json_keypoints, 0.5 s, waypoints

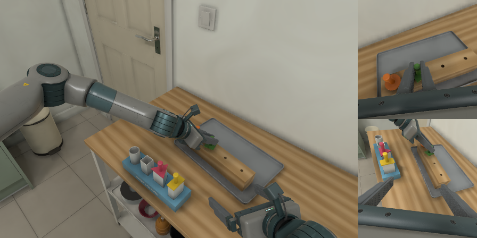R 507 -273 155, 60 52 -62, 65 -76 0, 128. L 746 -142 97, 61 -48 -64, -62 -78 0, 16. Camera 131 -259 719, 70 29 -65, 39 -92 1
{"right": {"points": [435.9, -335.0, 228.9, 459.1, -217.4, 154.9, 555.6, -328.9, 154.9]}, "left": {"points": [673.4, -84.8, 173.8, 734.8, -155.9, 97.1, 757.1, -127.6, 97.2]}}

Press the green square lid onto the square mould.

{"right": {"points": [436.0, -335.2, 228.6, 459.0, -217.4, 154.6, 555.9, -329.3, 154.6]}, "left": {"points": [673.7, -85.4, 198.2, 739.8, -150.4, 121.4, 752.2, -134.7, 121.4]}}
